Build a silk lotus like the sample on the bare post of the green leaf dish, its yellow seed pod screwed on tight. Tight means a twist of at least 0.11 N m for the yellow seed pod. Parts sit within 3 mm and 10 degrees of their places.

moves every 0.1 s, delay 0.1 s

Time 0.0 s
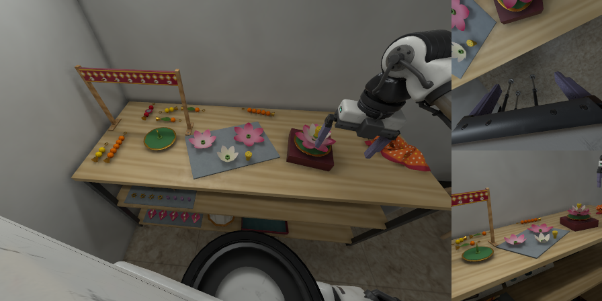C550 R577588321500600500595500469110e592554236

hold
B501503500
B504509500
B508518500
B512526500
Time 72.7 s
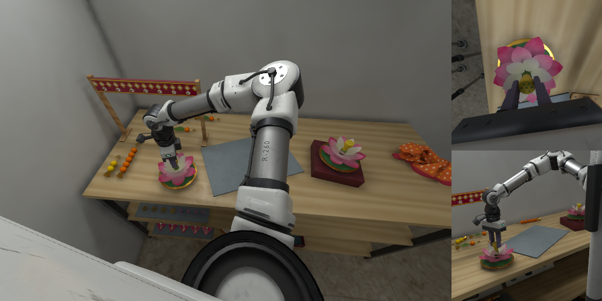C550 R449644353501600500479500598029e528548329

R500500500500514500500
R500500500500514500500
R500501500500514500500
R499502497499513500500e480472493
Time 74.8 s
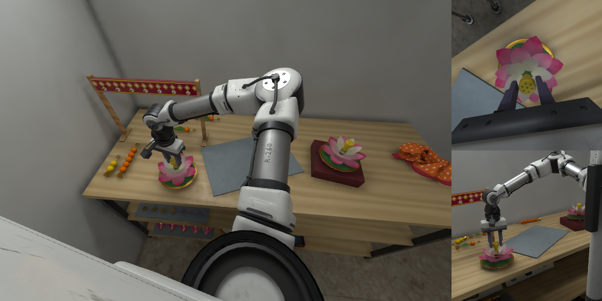C550 R449644353501600499403501525036e530552329

R500500500500446500500
R500500500500446501500
R500500500500446501500
R500500500500446500500
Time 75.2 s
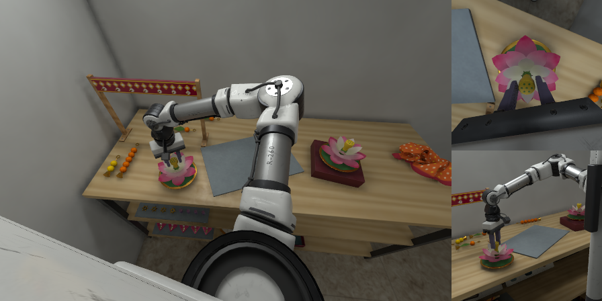C550 R449644353500600499415500447036e531556330

R500500500500446500500
R500500500500446500500
R500500500500446500500
R500500500500446500500
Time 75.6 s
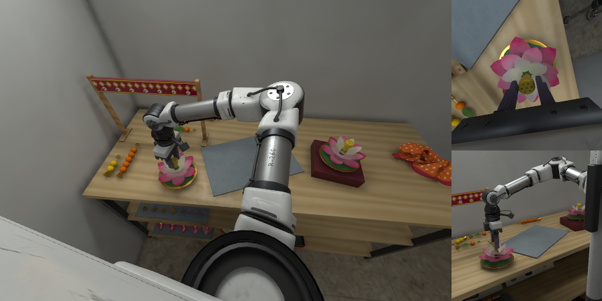C550 R449644353501600499481499402036e533559330

R500500500500446500500
R500500500500446500500
R500500500500446500500
R500500500500446500500
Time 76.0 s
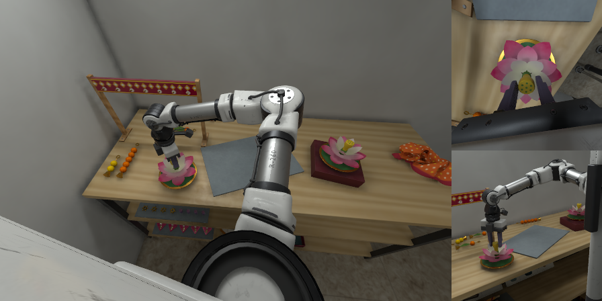C550 R449644353501600500559499419036e533562330

R500500500500446500500
R500500500500446500500
R500500500500450500500
R500500500499469500500
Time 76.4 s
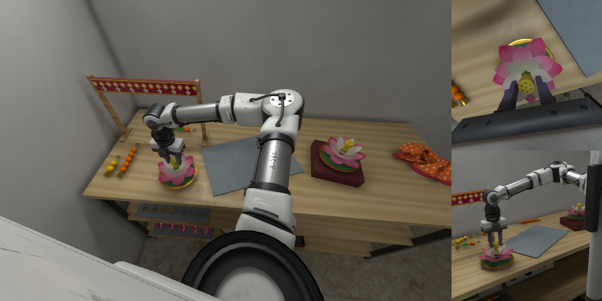C550 R449644353501600500599499487036e534564331

R500500500499489500500
R500500500500498500500
R500500500500500500464
hold
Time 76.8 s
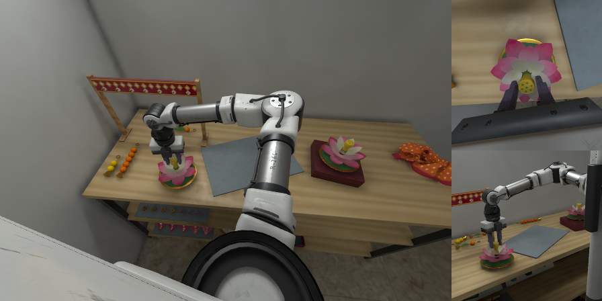C550 R449644353500600499600500506036e534565331

hold
hold
hold
hold
R500500500500504500500
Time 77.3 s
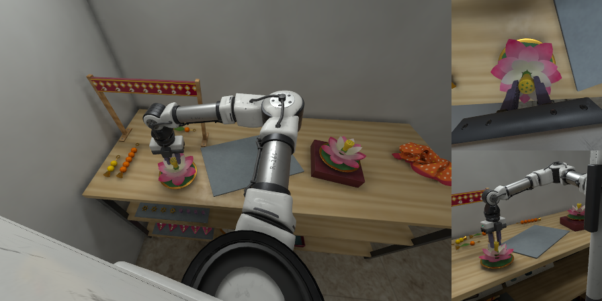C550 R449644353500600499600500506029e534565331

R500501500500522500500
R500501500500541500500
R500501500500550500500
R501501500500552500500
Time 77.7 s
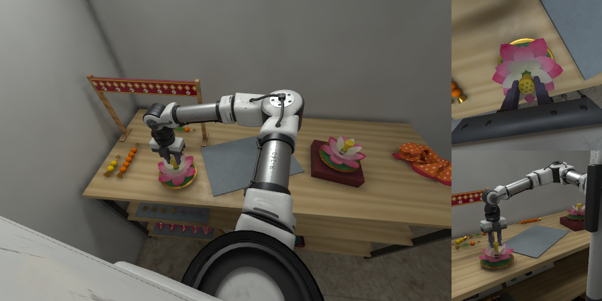C550 R449644353500600499596500474029e534564331

R501501500500552499500
R500501500500552499500
R500501500500552499500
R501501500500552499500
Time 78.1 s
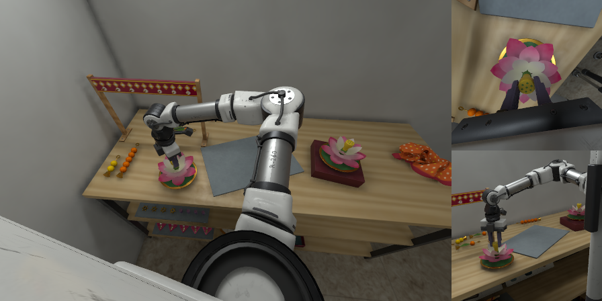C550 R449644353500600499549500413029e534562330

R501501500500552499500
R501501500500552499500
R500501499500552499500
R500501499499552499500
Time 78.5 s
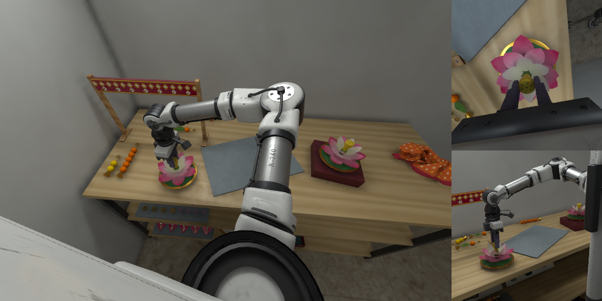C550 R449644353500600500473500404029e533560330

R501501499499552500500
R501501500499552500500
R500501499499552500500
R500501499499552500500
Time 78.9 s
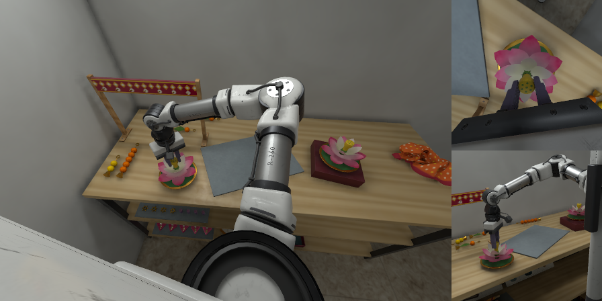C550 R449644353500600500413500451029e532557330

R500501499499552500500
R500501499499552500500
R500501499499552500500
R500501499499551500500
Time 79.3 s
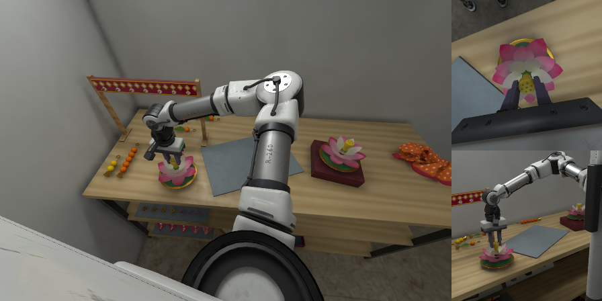C550 R449644353501600500404501527029e530553329

R500501500500547500500
R500501500500542500500
R500501500500535500500
R500501500500528500500
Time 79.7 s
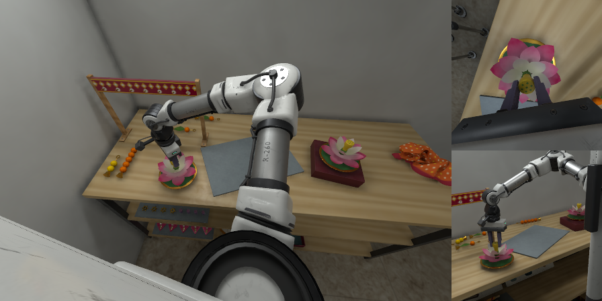C550 R449644353501600500445501583029e528549329

R500501500500522500500
R500501500500518500500
R500501500500513500500
R500500500500509500500
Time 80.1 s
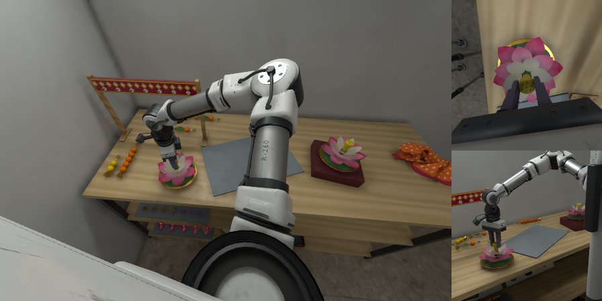C550 R449644353501600500477501597029e527547328

R500500500500505500500
hold
hold
R500500500500501500515
hold
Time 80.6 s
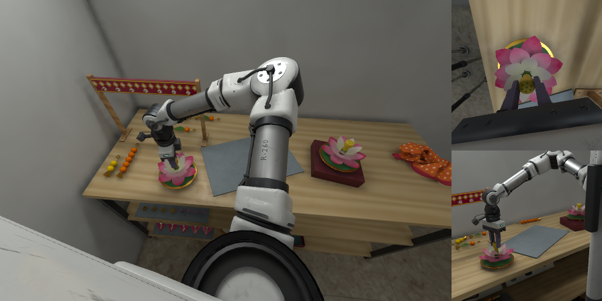C550 R449644353501600500485501599029e527547328

hold
hold
hold
hold
R500496500
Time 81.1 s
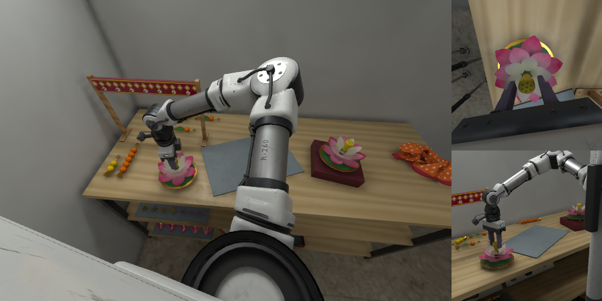C550 R449644353501600500486501599044e527547328

R500488500
R500475499e508494496
R500461499e513496495
R500455500e515499495
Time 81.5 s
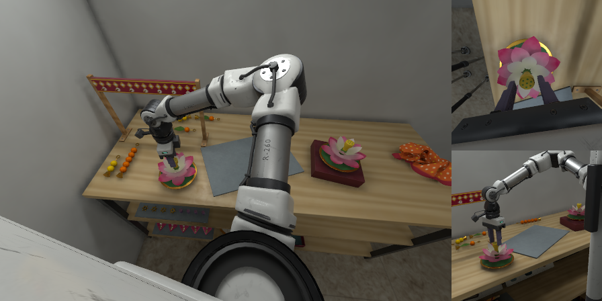C550 R449638353501600500486500599044e528545327

R500456500e512499496
R501464500e509500497
R501476500e506503499
R500488500e503503500
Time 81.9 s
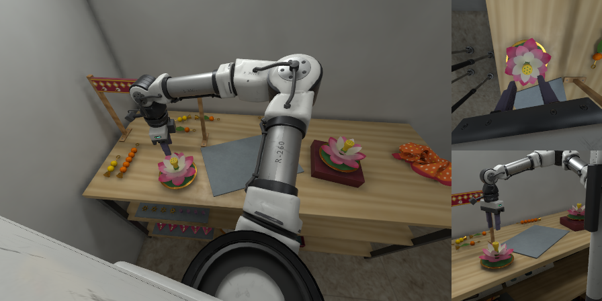C550 R449620353501600500486500599044e534544325

hold
hold
R500500500
hold
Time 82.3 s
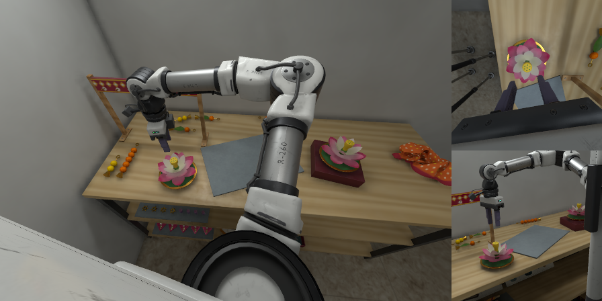C550 R450617353501600500486500599044e534545325

hold
hold
hold
hold
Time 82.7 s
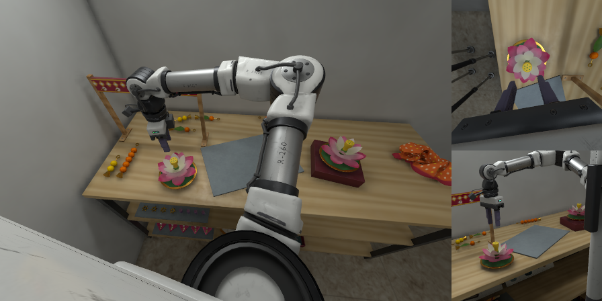C550 R450617353501600500486500599044e534545325

hold
hold
hold
hold
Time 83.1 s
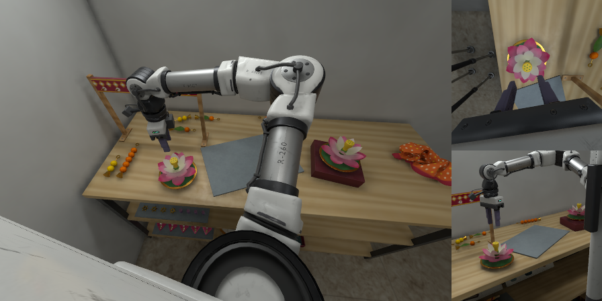C550 R450617353501600500486500599044e534545325

done
